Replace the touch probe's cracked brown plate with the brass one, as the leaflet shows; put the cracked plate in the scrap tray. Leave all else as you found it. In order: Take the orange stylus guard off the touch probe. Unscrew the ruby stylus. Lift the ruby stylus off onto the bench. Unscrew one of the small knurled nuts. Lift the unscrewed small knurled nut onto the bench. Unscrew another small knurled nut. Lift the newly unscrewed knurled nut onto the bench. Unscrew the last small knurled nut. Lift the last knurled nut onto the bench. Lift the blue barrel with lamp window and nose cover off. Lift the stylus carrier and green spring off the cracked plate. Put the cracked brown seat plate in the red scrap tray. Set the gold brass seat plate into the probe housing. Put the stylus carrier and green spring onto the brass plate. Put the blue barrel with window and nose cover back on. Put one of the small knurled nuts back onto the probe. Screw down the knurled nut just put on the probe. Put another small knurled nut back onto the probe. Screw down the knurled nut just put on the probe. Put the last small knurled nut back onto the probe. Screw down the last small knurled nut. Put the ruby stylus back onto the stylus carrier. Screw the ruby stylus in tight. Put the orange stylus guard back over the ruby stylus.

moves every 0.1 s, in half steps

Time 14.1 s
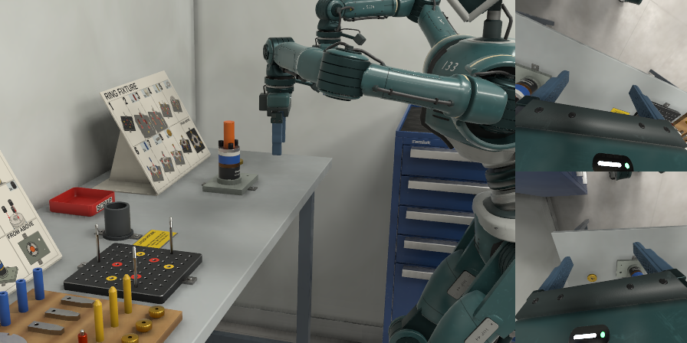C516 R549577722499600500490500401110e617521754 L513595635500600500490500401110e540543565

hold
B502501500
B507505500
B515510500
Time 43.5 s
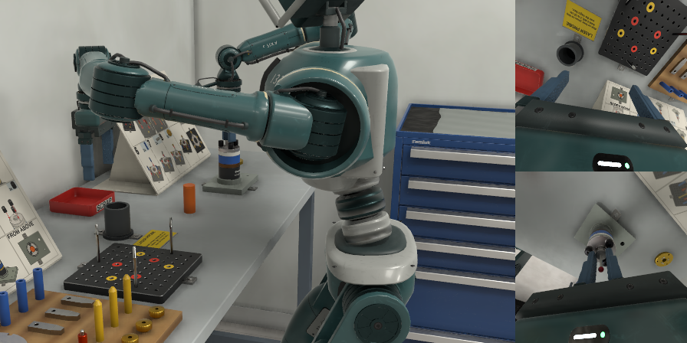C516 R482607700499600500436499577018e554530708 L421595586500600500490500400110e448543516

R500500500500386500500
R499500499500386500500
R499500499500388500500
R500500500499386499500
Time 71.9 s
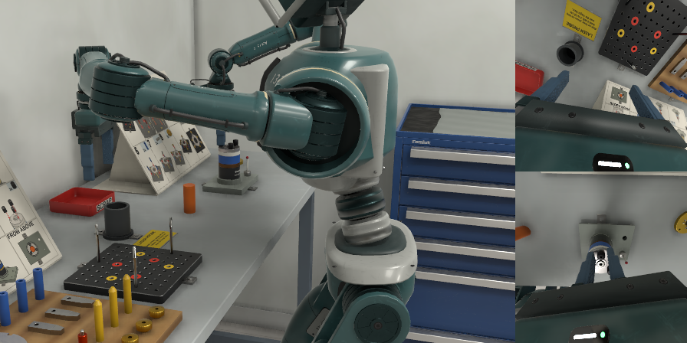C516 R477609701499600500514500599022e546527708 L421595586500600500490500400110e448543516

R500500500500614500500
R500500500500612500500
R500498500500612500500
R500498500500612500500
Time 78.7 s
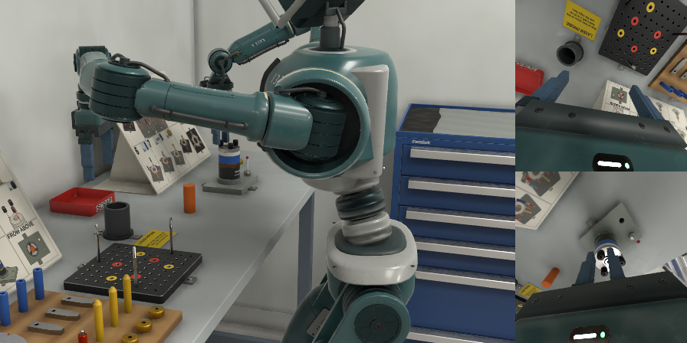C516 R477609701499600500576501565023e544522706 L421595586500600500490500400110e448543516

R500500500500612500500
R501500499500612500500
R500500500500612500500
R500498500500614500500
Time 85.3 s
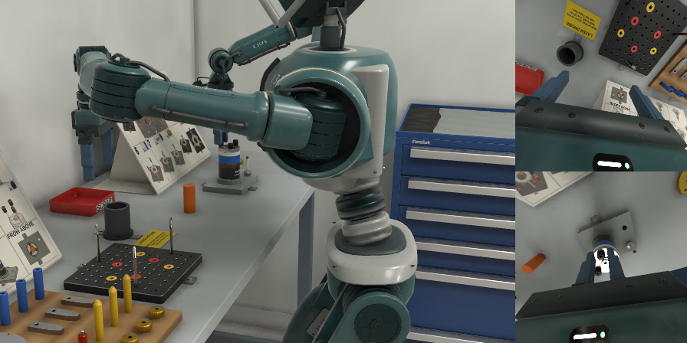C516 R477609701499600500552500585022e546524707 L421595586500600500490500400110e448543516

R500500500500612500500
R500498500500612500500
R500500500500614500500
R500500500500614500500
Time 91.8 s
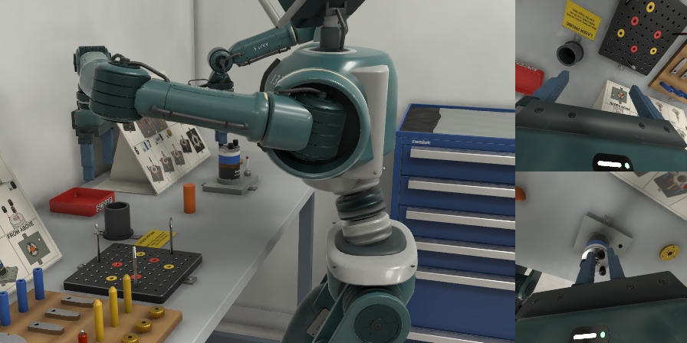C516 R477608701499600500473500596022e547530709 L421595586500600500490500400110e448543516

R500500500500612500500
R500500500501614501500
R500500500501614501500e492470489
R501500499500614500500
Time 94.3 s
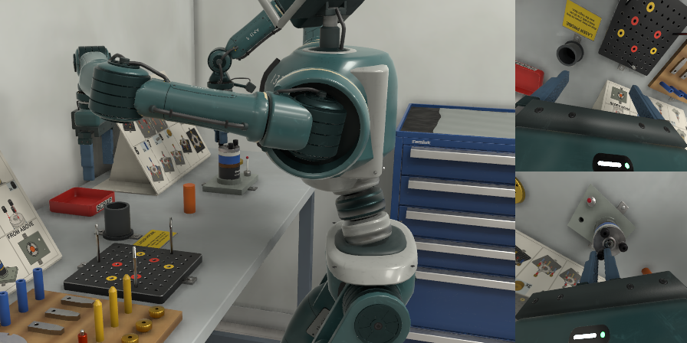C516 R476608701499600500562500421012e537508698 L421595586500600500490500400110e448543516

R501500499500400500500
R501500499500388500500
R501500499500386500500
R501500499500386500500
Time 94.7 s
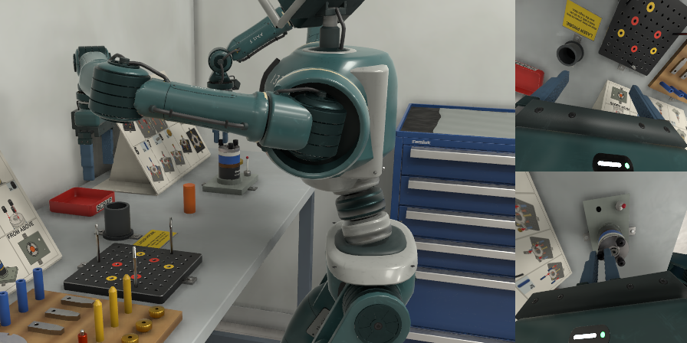C516 R476608701499600500599501490012e541515703 L421595586500600500490500400110e448543516

R501500499499386499500
R501500499499386499500
R501500499500386500500
R501500499500388500500
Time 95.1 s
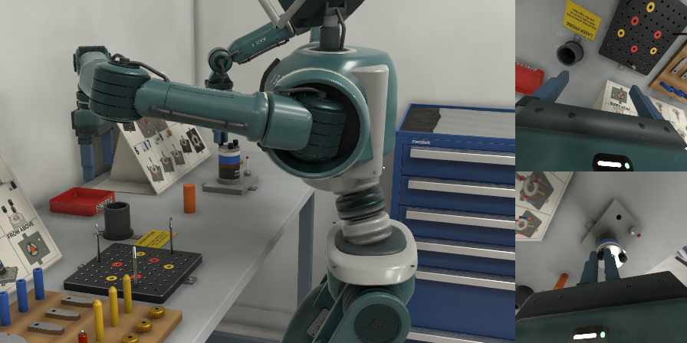C516 R476608701499600500574500567012e545522706 L421595586500600500490500400110e448543516

R501500499499388499500
R503500500499386499500
R503500500499386499500
R503500500500388500500
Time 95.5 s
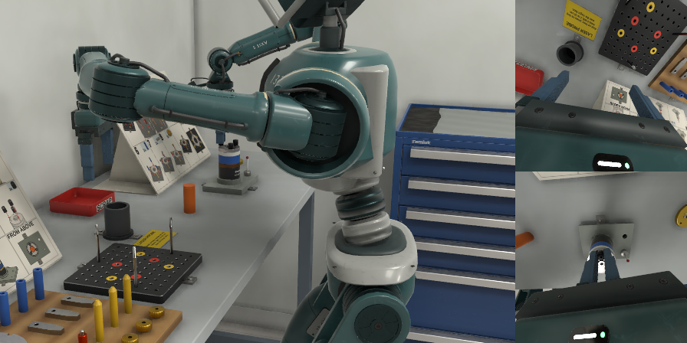C516 R476608701499600500501500600012e547528708 L421595586500600500490500400110e448543516

R503500500500388500500
R503500500500388500500
R501500501500388497500
R501500501500386497500
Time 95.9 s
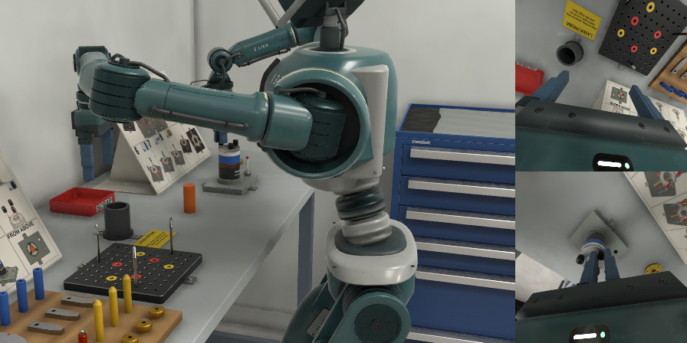C516 R476608701499600500427500569012e548532710 L421595586500600500490500400110e448543516

R501500501500386500500
R501500501500386500500
R501498501500388500500
R501498501500388500500
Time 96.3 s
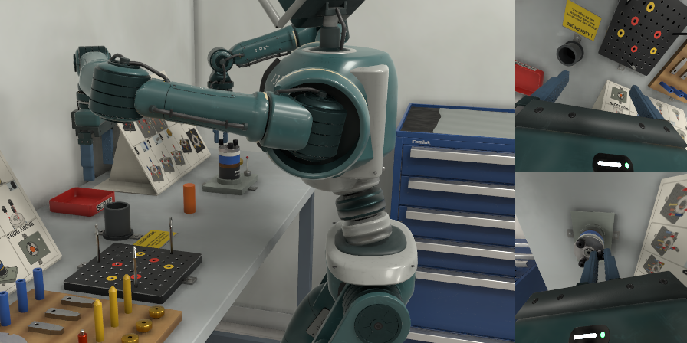C516 R477608701499600500400499492012e549534710 L421595586500600500490500400110e448543516

R500498500500388500500
R500498500500386500500
R500498500500386500500
R500496500501386499500
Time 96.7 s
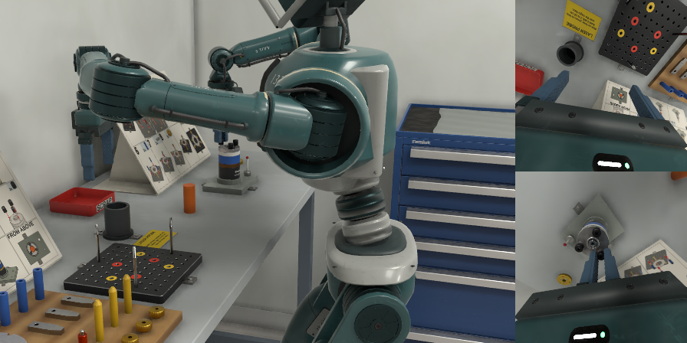C516 R477608701499600500438499421012e550536711 L421595586500600500490500400110e448543516

R500496500501412499500
R499498501500456500500
R500500500
hold
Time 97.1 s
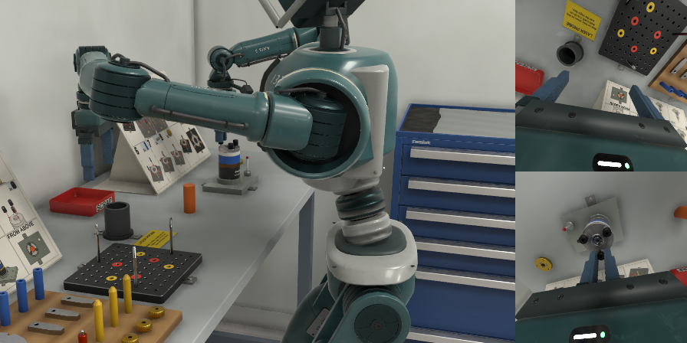C516 R477607701499600500464499407012e550537711 L421595586500600500490500400110e448543516

hold
R500482500500502500500
R500464503500510500500
R504458516500542500500
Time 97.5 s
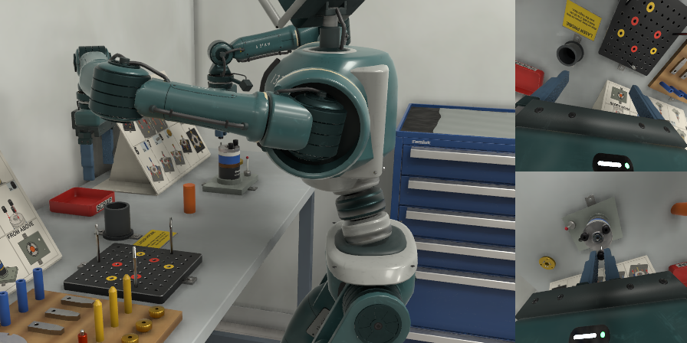C516 R477603702499600500458499409012e550536711 L421595586500600500490500400110e448543516

R508470528499576499500
R511500545500594500500
R516532560500596500500
R519554565500596500500
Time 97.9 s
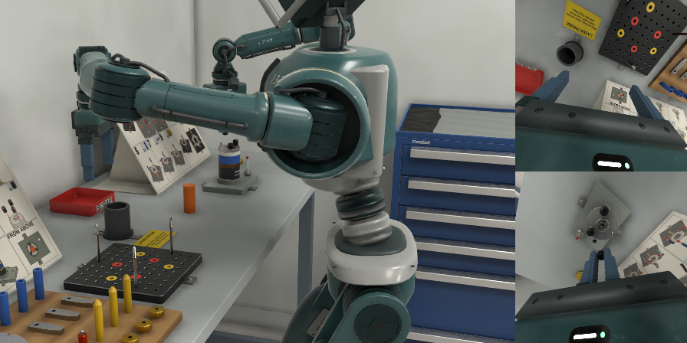C516 R480604712499600499411499455012e552532709 L421595586500600500490500400110e448543516

R519560568500596500500
R518562567501596499500
R518564564501596499500
R516570560503596500500
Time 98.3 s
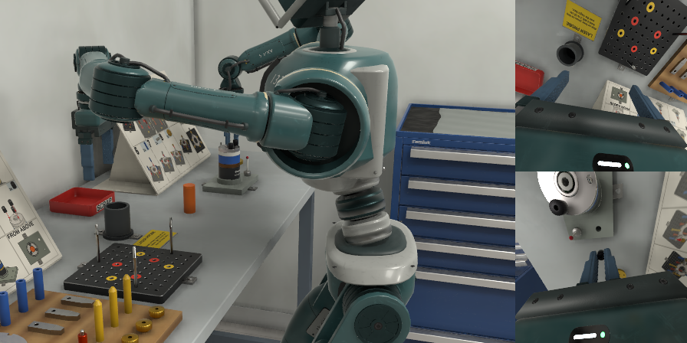C516 R483618726500600499403500525012e550533710 L421595586500600500490500400110e448543516

R515572552501596501500
R511576537501592501500
R507574524501584499500
R503558511501552499500
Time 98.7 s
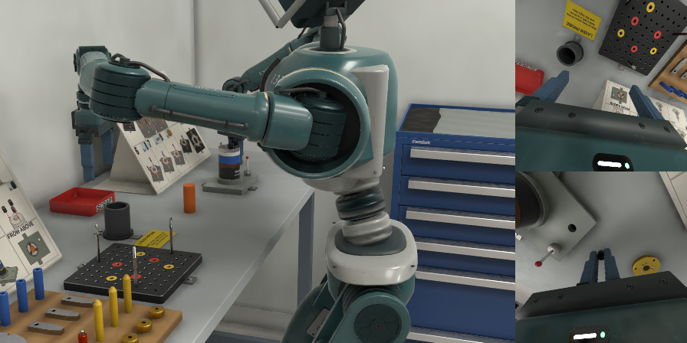C516 R485634734500600499437500578012e546539712 L421595586500600500490500400110e448543516

R500538503501520501500
R501518499
R500506497500500500510
hold
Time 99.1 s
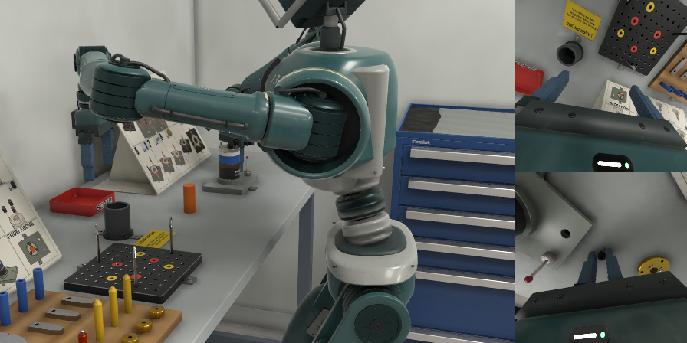C516 R485637734499600500440500580022e545542713 L421595586500600500490500400110e448543516

hold
hold
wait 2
R499482501
R500460500500506500500
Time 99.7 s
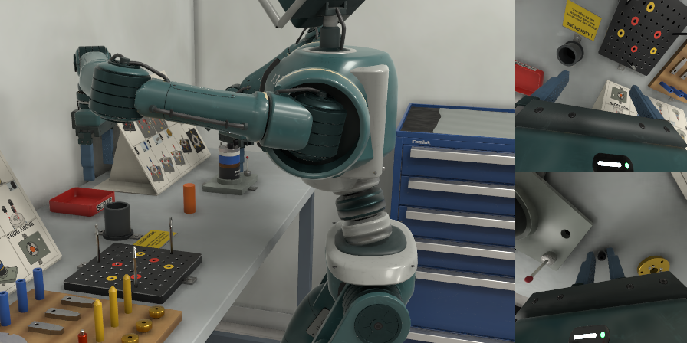C516 R485636734499600500440500580022e545541713 L421595586500600500490500400110e448543516

R500438494500538500500
R500426483500574500500
R497422469500594500500
R499426456500598500500
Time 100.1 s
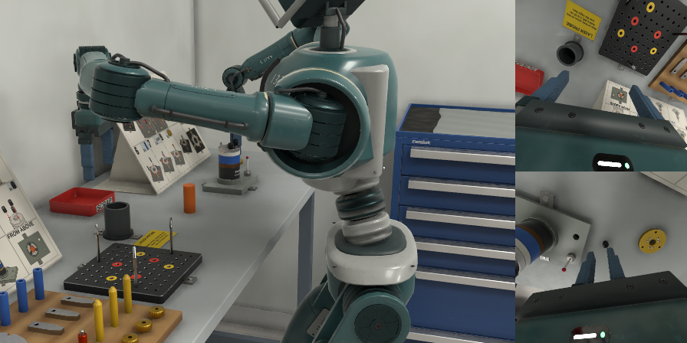C516 R485621730499600500480500598022e548531710 L421595586500600500490500400110e448543516

R498432446500598500500
R496436442500598500500
R496438439499598499500
R498438438499598499500
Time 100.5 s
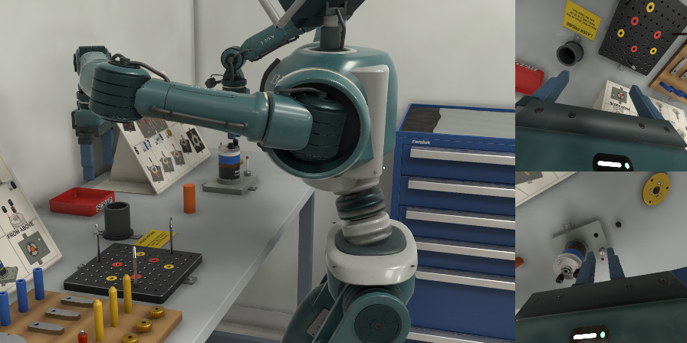C516 R485608718499600500549501587022e549518703 L421595586500600500490500400110e448543516

R498438438500600500500
R498438438500598500500
R496440439500598500500e516468470
R496444439499598499500e530500493
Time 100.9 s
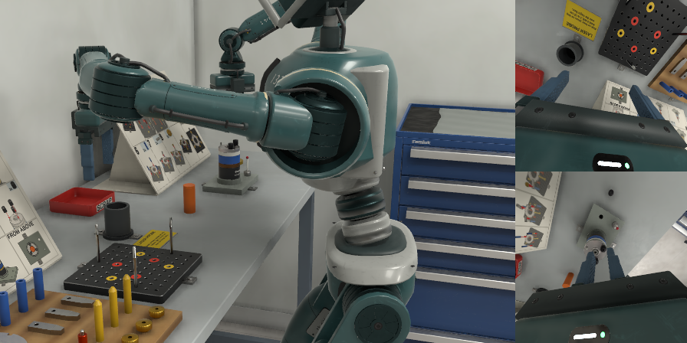C516 R484594705499600500594501533022e550506694 L421595586500600500490500400110e448543516

R496462445500598500500e525512506
R498488455500598500500e511512509
R497526469500600500500e490502504
R499558484497598500500
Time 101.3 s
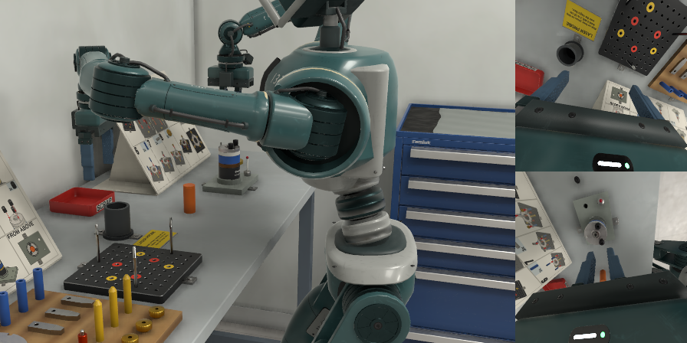C516 R484592695499600500593501462022e553508695 L421595586500600500490500400110e448543516

R500574494497590500500
R500574497500576500500
R501560499500546500500
R500540500
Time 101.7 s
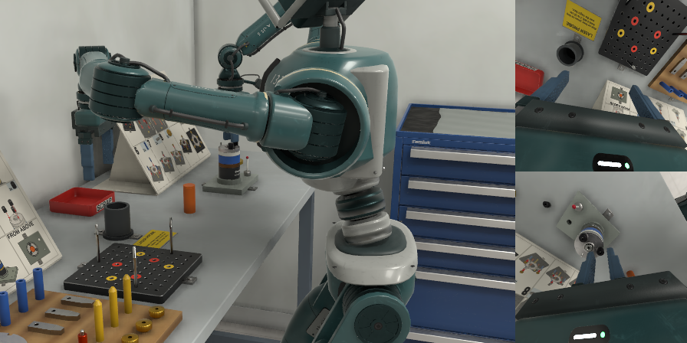C516 R483606694500600499561500421022e543506695 L421595586500600500490500400110e448543516

R500518500
R500506500501500501478
R500500500
hold
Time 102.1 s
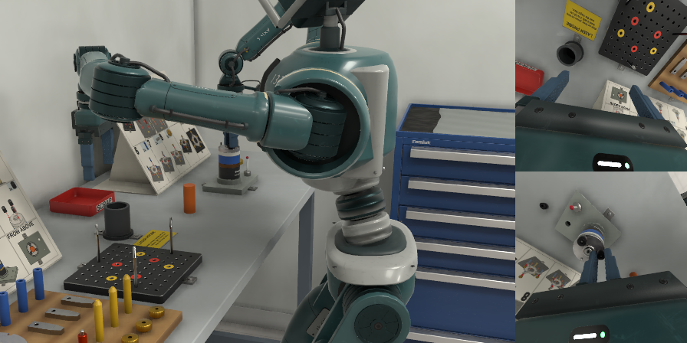C516 R483609694499600500560501420013e541506695 L421595586500600500490500400110e448543516

hold
hold
hold
R501500499499454499500
R501500499499408499500
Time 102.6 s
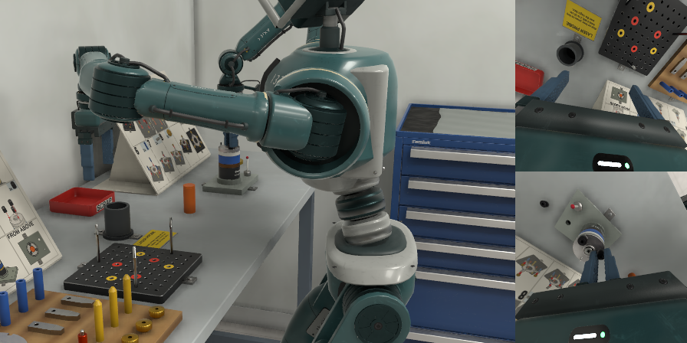C516 R483609694499600500569501427013e542507696 L421595586500600500490500400110e448543516

R501500499500388500500
R501500499500386500500
R500500500500386500500
R500500500500386500500
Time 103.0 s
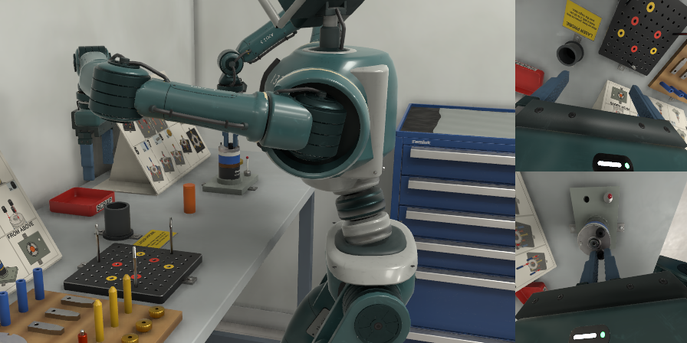C516 R483609694499600500600501501013e547515701 L421595586500600500490500400110e448543516

R500498500500386500500
R500498500500386500500
R500498500500386500500
R500498500500386500500
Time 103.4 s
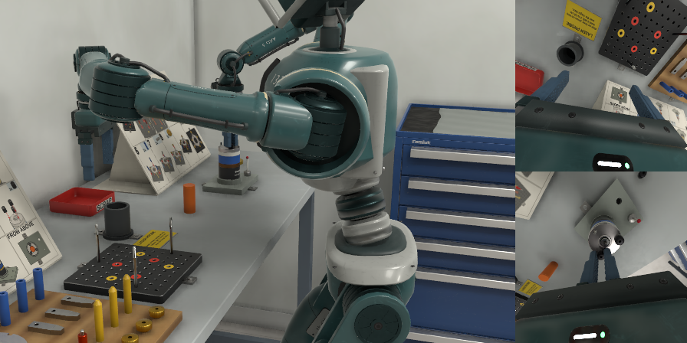C516 R483609694499600500567501575013e550521704 L421595586500600500490500400110e448543516

R500498500500386500500
R500498500500386500500
R500498500500386500500
R500498500500386500500
